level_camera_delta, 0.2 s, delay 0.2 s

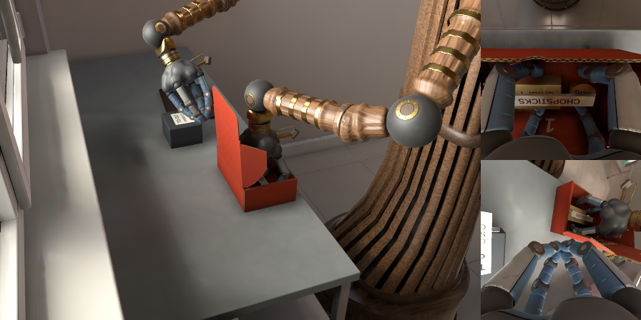R -114 733 1333, 49 76 -42, -25 -34 -91, 3, tips 0 -11 180, 11 0 180, 0 12 181, -11 0 181. L 52 864 1170, 0 100 0, 91 0 -42, 95, tips 0 57 179, 58 0 179, 0 -58 178, -58 0 178. Base. Camera 1675, 0 56 83, 100 0 0

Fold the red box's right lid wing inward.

R509502487504504493497t500506497i493500496m500492496r508500495 L501506499500500500501t500500500i500500501m500500500r500499501 B500500500
